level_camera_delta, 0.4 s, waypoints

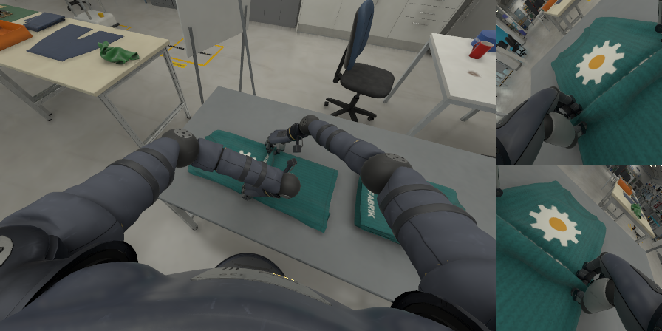R 119 663 498, -1 100 1, -94 -1 35, 4, tips 16 41 122, 22 60 125, 5 60 124, -13 57 122, -28 58 109. L 29 664 298, 0 100 1, 88 1 -48, 5, tips 17 -42 121, 21 -62 124, 4 -63 124, -12 -59 121, -28 -61 110. Base. Head 8 57. Camera 1480, 0 84 54, 100 0 0

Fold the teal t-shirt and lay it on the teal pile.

R502504499499501499496t503525488i498482493m500492497r501497499l500498500 L501502500499500500495t502477489i499516495m500508498r500502500l500502500 B500500500 E496500
